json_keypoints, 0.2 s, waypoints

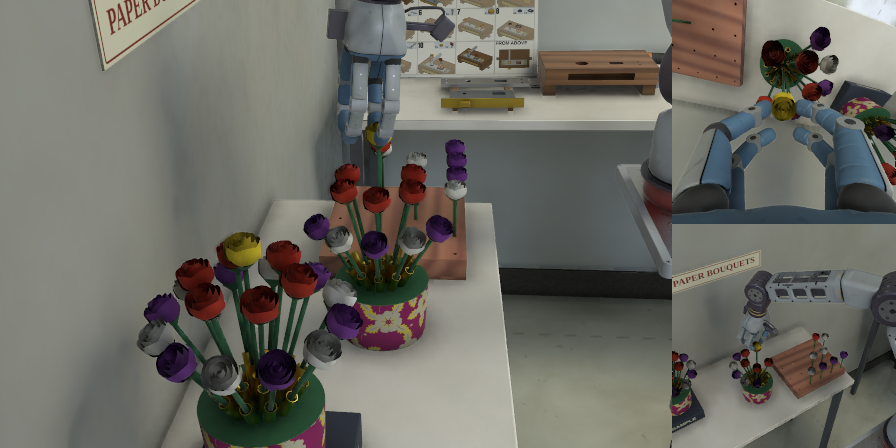R 799 328 254, 13 4 -99, -27 96 1, 23, tips 18 -20 147, 18 20 147, -18 18 146, -18 -18 146. Camera 705 1178 575, 14 -87 -47, -99 -13 -5
{"arm": {"points": [782.8, 322.8, 372.9, 804.6, 307.2, 253.9, 792.9, 349.0, 254.2], "thumb": [18.4, -19.7, 147.0], "index": [18.4, 19.8, 146.6], "middle": [-18.4, 18.2, 146.3], "ring": [-18.4, -18.3, 146.2]}}

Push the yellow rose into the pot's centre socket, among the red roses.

{"arm": {"points": [783.2, 323.2, 366.5, 804.4, 308.9, 247.5, 793.5, 347.9, 247.8], "thumb": [18.4, -17.8, 146.5], "index": [18.4, 18.2, 146.2], "middle": [-18.4, 18.7, 146.5], "ring": [-18.4, -18.5, 146.3]}}
